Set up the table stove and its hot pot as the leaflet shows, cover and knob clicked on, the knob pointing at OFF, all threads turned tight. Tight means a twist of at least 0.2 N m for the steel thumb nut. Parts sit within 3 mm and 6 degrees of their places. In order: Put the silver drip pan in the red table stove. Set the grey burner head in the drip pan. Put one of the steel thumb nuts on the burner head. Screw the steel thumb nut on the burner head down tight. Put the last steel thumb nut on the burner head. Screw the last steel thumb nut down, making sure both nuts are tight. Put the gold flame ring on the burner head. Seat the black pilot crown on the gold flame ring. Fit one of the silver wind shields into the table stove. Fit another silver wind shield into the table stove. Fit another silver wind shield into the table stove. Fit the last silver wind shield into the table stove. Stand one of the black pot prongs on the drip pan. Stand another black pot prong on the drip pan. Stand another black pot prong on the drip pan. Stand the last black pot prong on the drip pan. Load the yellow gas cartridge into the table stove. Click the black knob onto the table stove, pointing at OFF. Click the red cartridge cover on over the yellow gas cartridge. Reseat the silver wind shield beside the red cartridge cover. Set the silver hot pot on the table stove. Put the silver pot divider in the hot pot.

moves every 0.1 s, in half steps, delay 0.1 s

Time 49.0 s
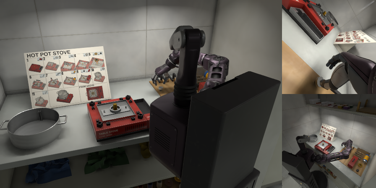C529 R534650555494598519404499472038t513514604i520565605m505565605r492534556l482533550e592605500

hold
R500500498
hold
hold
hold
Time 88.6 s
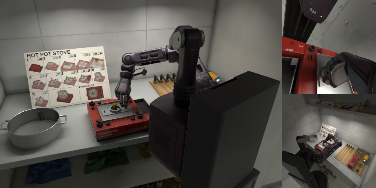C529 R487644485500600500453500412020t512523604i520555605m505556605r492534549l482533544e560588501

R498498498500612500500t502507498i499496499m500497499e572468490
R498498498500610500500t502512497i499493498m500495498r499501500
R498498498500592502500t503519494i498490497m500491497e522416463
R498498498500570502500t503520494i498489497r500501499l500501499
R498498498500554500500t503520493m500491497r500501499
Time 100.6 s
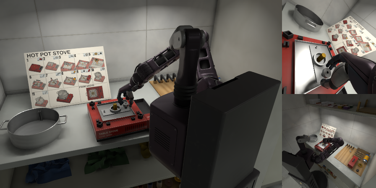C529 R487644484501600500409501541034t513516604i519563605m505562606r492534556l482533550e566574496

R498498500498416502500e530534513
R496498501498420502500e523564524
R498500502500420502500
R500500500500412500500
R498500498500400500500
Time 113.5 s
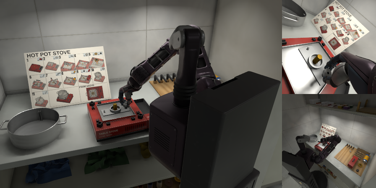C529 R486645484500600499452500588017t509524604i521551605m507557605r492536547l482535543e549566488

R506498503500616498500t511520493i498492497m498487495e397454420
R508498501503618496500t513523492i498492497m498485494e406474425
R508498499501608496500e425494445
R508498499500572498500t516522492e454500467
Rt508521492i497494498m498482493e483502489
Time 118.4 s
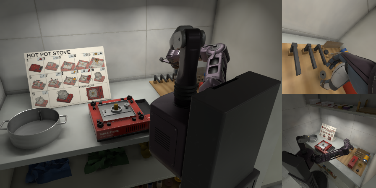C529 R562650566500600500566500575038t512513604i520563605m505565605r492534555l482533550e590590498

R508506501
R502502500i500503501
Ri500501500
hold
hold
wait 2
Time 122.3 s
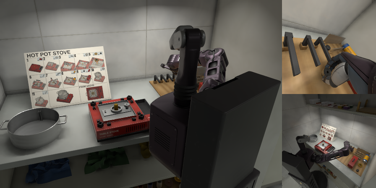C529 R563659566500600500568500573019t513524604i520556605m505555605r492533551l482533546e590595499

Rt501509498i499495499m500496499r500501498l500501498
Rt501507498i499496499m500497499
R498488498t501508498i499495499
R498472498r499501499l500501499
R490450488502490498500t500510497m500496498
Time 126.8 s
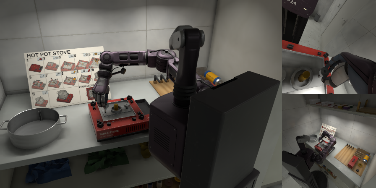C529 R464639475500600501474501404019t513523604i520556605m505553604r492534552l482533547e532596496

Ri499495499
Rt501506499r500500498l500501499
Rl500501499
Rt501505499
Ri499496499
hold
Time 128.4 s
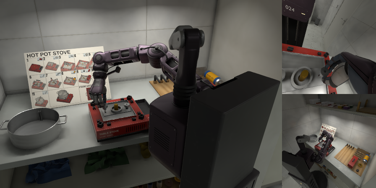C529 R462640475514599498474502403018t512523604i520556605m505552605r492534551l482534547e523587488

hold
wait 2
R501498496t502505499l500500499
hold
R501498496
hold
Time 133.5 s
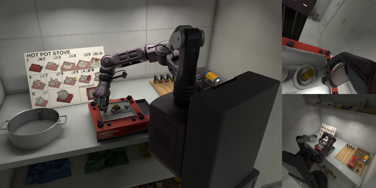C529 R464644475500600500471500404024t512521605i520556606m505558605r491534555l482533550e532586493

Rt505539480i497479492m499480490
Rt505535483i498481493m499483492
Rt505532486i498482494m500485494r500500498l501500498
Rt505527488i497486495m500488495r500500498
R501498496500508500500t504521492i497489497m500491497r500500498l500500498
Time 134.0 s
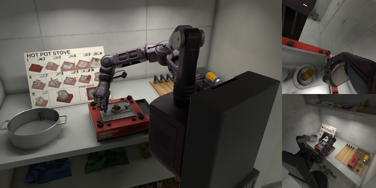C529 R464644475500600500471500404018t511524604i522554605m505555605r491534552l482533547e532586493

R501500496500542500500t503516495i498493498m500494498r500500498l500500498e536506519
R501500496500578500500t503511497i499495499m500496499r500500498e564508530
R500498498500598500500t502508498i499496499m500498499r500501498l500500498e569490522
R500498498500602500500t502506499i499497499m500498499r500501498l500501499
R499500496500602500500t502504499i499497499m500498499r500501499e527412470
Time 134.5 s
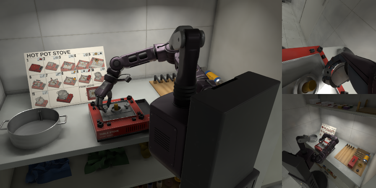C529 R464644475501600500425500433020t512523604i520556605m505556605r492534549l482533544e542585497

R499500496500598500500t502507499i499495499m500497499r500501500
R499498496500572502500t503512497i499493499m500495499r500501500
R500498498502544500500t504518495i499492498m500493498r500501499
R500498498500530500500l500501499
R500498500500528500500t504515496e472458443
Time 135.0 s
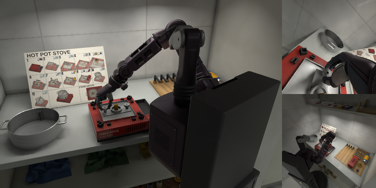C529 R464644475500600499400500492019t511523604i520555606m505556605r492536548l482534544e541562482

R500500498502528498500t503512497i499493498m500495498e478472456
R500500498502526498500t503509498i499494499m500496499e486484472
R500500498500528500500t503508498i499495499e491488480
R500500498500542498500t503506499m500497499e500502502
R500500498500566498500t502505499i499496499r500500501l501499501e506524531
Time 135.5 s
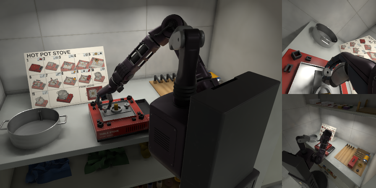C529 R464644475500600499401500517020t512523604i520556606m506556606r492536547l482535543e537555473

R498500498500588500500t502503500m500498500r500499502l501499502e498542544
R498500500502598502500i499497499r500499503l501499503e476552539
R500500498502602500500r500499503l500499503e458554524
R500500498500604500500t501504499m500499499r500499503
R500500498500604498500t501503499i500498499l500499502
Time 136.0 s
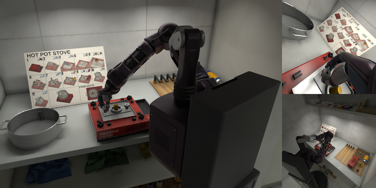C529 R464644475499600499451500587021t513522605i520555606m506556606r492535551l482534547e530566480

R501500496500602498500r500500502e429502445
R501500496500586498500t501505499i500498500m500499500e443512461
R501498496500550498500t502509498i500496499m500496499
Rt503514496i499493498m499494498r500500498l500501499
Rt503513497l501500498
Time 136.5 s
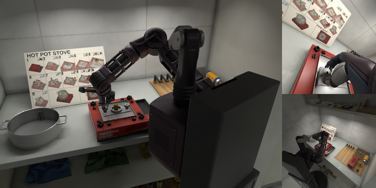C529 R464644475500600500507500600021t512522605i520555605m506556605r492534553l482533548e519568472

R500500498500500500500t502510498i499495499m500496499
Rt501506499i499497499m500498499l500500499
Rt500501500i500499500m501500500r500500501l500500501
Rt500498500i500502500m500502500
Rt500496500i500504500m500504500l500500501
Rt500494500i500507500m500507500r500500501l500500501
Rr500500502l500500501
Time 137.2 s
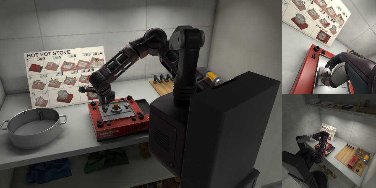C529 R464644475500600500507500600028t512519605i520559605m505559605r492534552l482533547e519568472

Ri500503500m500503500l500500501
Rr500500502l500500501
Rt501500500l500500501
Rl500500501
R500498498500486500500r500500501l500500501
R500498498500448500500e530482513
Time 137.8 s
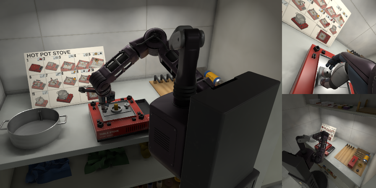C529 R464644475500600500504500600034t513516605i520563605m506563605r492534555l482533549e519568472

R500500498500416500500
R502500498500400500500e568502557
R502500498500398500500e579534580
R502500500500398502500
R500498500500398502500
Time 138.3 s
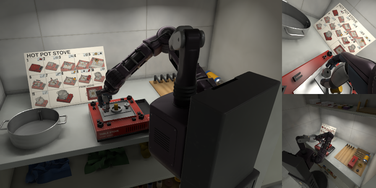C529 R464644475501600500435500576034t513516605i520563605m505563605r492534555l482533549e532568483

R500498498500398500500
R500500498500402500500e550524532
R498500500498410502500
R496498499498416502500e528550532
R498498500498418502500
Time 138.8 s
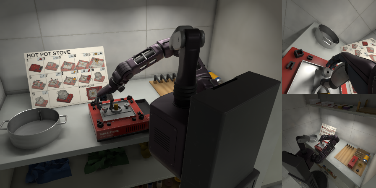C529 R464644475500600500400500492034t513516605i520563605m505563605r492534555l482533549e548579496

R500500500500416500500
R500500498500412500500
R498500498500404500500
R498500498500398500500
R498500498500398500500e430534482
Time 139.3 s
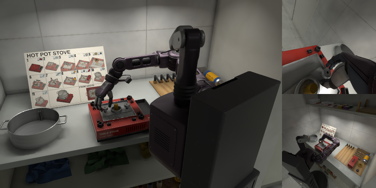C529 R464644475500600500430500429034t513516605i520563605m505563605r492534555l482533549e545596501

R499500496500414502500e437506477
R499498496500454502500
hold
hold
R500500498502500498500
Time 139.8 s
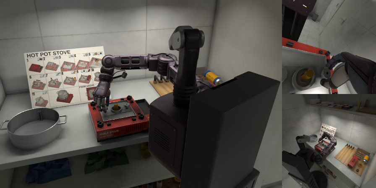C529 R464644475499600499471498404034t513516605i520563605m505563605r492534555l482533549e534600497

hold
hold
R500500498t500506500i500495500m500495500
hold
Rt500506500i500494500m500495500
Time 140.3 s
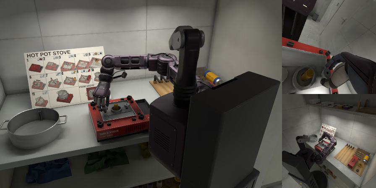C529 R464644475500600499471499404027t513520605i520559605m505559605r492534555l482533549e534600497

Rt500504499i499498499m500498499
Rt501516495i499492498m500492497r500500499l501500499
Rt503529488i498486495m499487494r500500497l501500498
Rt504533485i498484495m499484494
Rm499485494l500500498
Rt504533484i498484494m499483493r500500498l500500498
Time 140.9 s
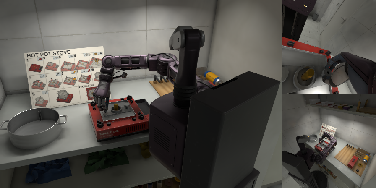C529 R464644475500600499471499404017t513525604i520554604m505556604r492534553l483533548e534600497

Rt503530487i498486495m500485494r500500498
R499500496502518500500t502524491i498489497m500489496r500500498l500500498
R499500496502558500500t500517494i499493498m501492497r499500498
R498500498500588500500t500513496i499496499m500495498r499500498l500501498e566464518
R498500498500600500500t499509497i500498499m500497499r500500498
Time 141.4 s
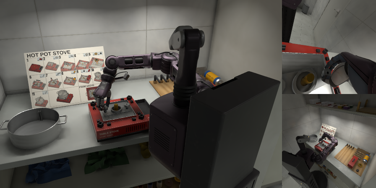C529 R464644475500600500440500420018t513524604i520554605m506556605r491534550l482533545e541597500

R498500498500598500500t500506498i499499499m499497499r500501498
R498500498500592502500l500501499e529412480
R498498498498586502500t501511497i499496499m500495498l500501500
R500498498498578502500t501519494i499492498m500491497r500501500e484388441
R500498500498574500500t503528489i498487496m500486495e475406438
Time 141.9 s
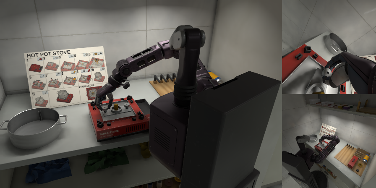C529 R464644475500600500401500487019t513524604i520555605m506556605r492535548l482535544e546573493

R500498498500572498500t503530487i498486495m499485494r500501499e479454465
R498500500500582498500t503527488l500500499e476490484
R498500500500596500500t503524490i498487496m499485494
R498498500500604500500t502520492i499489497m500488495
R500498500502604500500t500517495i499491498m500491497e439506475
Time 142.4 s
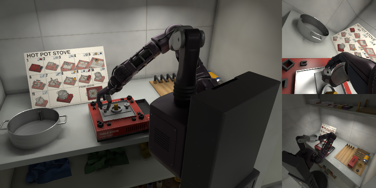C529 R464644475501600499420501560018t514525604i520555605m506556605r492536547l482535543e537566484

R500500500502602500500t499513496i499494498m499493497
R500500500500602500500t499509498i499496499m499495498e429504457
R502500500500602500500t499507498i499497499m499496499e429488435
R502498498500596500500t499506498i499498499m500497499
R502498498502560498500t499508498m500496499
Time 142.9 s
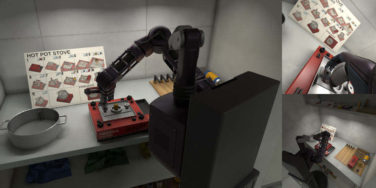C529 R464644475499600499497501600020t513523604i520555605m505556605r492536547l482535543e520567473

R502500498500524498500t500511497i499495499m500494498
R504498499500504500500t501517495i499492498m500491496
Rt501521493i498490498m499489496
Rt501520493
Rt500515495i499493498m500493497
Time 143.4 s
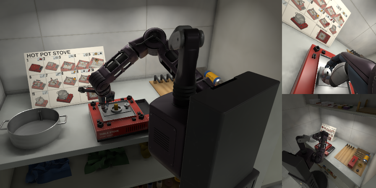C529 R464644475500600500508500600018t513524604i520554605m505556605r492536547l482535543e518568471

Rt500505499i500498499m501498499
Rt500499500i501501500m501501500
Rt500497500i500503500m500503500
Rt499495500i500505500m500505500
Rt499493500i499507500m500506500r500500501l500499503
Rt499495500m500504500r500498505
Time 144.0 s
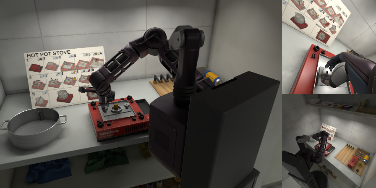C529 R464644475500600500508500600025t514521604i521558605m506559605r492536547l482535543e518567471

R498500498t499497500i500503500r500499504l501498505
Rl500500503
Rr500498503l500500502
R500500498500494500500r500498503l500500501
R500500498500460500500l500500501
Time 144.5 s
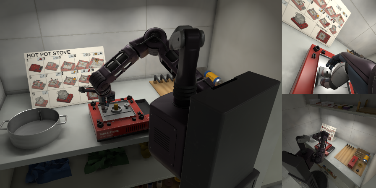C529 R464644475500600500507500600035t513516604i520563605m506563605r492534553l481534548e519567472

R500498500500422500500e548484529
R502498498500402500500r500501501l501500501
R502498498500398500500r500501501l501499501e576526576
R500500498500398502500l501500501
R500502500500398502500l500500501
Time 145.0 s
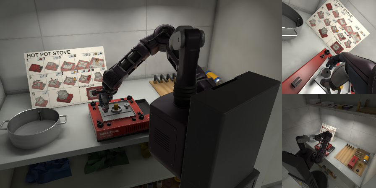C529 R464644475501600500439501579035t513516604i520563605m506563605r492533555l482533549e535570486

R500500498500398502500
R501498496500398500500
R498498498500406500500
R498500500498414502500
R498500500498418502500
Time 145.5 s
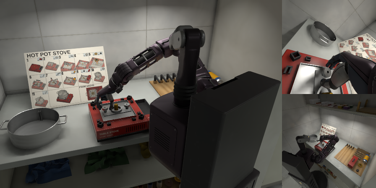C529 R464644475501600501401501512035t513516604i520563605m506563605r492534555l482533550e546576494

R498498500500416502500
R498500500500412500500
R498500498500406500500
R499500496500400500500
R501500496500398500500e437544487
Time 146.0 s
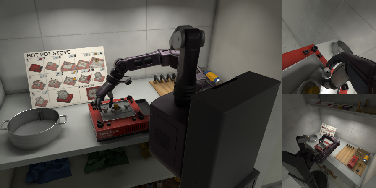C529 R464644475500600500421500439035t513516604i520563605m506563605r492534555l482533550e546595501

R501500496500406500500e429516477
R499500496500442502500
R498500498502478500500
hold
hold
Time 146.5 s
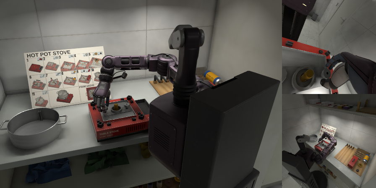C529 R464644475500600499471499404035t513516604i520563605m506563605r492534555l482533550e534601497

hold
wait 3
R498500498t500505500i500495500m500495500
hold
Rt500505500i500495500
Rt500504500i500495500m500496500
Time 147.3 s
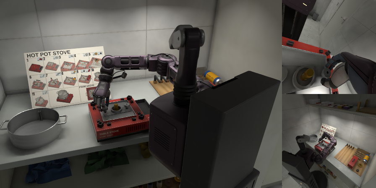C529 R464644475500600500471500404026t513520604i520559605m506559605r492534555l482533550e533601497

Rt500504499i499498499m499498499
Rt501519494i498491497m499491497r500500498l500500498
R500500498t504533485i497484494m499484493
Rt505538480i498480493m499482492r500500497l501500498
Ri498480492l501500498
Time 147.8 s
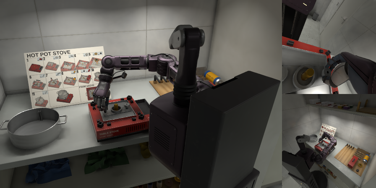C529 R464644475500600500471500404018t513525604i520556605m504555604r492534553l482533548e534601497

Rt505536481i497480492m500483492r500500498
Rt504531485i496484494m501485493r500500498l500500498
Rt503525490i497488497m501489496r500500498l500500498
R499498496500510500500t502519493i498491497m501492497r500500498
R499498496500544500500t501514496i498493498m501494498r500500498l500500498e537480511
R500500498500580500500t500509498i499495499m501496499r500501498
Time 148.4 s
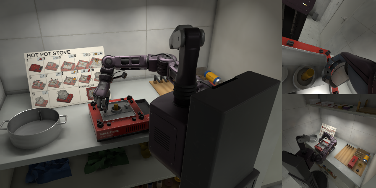C529 R464644475500600500465500406018t513524604i520555605m504555604r492533550l482533545e536600498

R500500498500600500500t500507498i499497499m501498499l500501498
R500500498500600500500t500505499i499497500m501498500e555432500
R498500498500594500500r499501499
R498498498500588500500t502511497i498494498m500495498
R500498498500580502500t504515496i498492498m500493498r500501500e492388446
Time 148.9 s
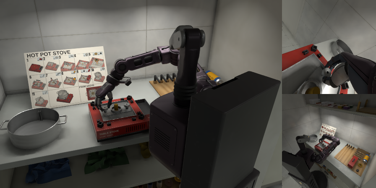C529 R464644475501600500410500456020t511523604i520556605m506556605r492534548l482534543e547586499

R501498496500576500500t504513496i499494498m500495498r500501499l500501500e477394434
R501498496500570500500t504514496i499492498m500494498e476438454
R501500496500578500500m499493498e479482481
R498498498500592500500
R498498498500602500500t504512497
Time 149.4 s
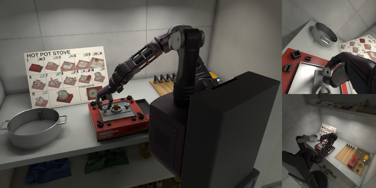C529 R464644475500600500405500530019t511524604i520556605m505555605r492536547l482535543e541567487

R498498498500604500500m500494498e439504473
R498498498502606500500t502510497i499493498m500496498e433514474
R498498498500604500500t502510498i499494499m500497499
R499498496500604498500t502509498i499495499m500498499e424490436
R498498498500602498500t503508498
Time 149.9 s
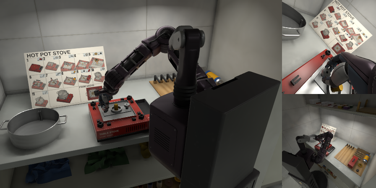C529 R464644475499600499466501594019t512523604i520555605m505554605r492536547l482535543e525567477

R499498496500574498500t503507499i499497499m500499500
R498500498500536500500t503506499m500499500r500500501l500499501
Rt503505499r500500502
Ri500497499l501499502
Rt503505499i500498499m500500499
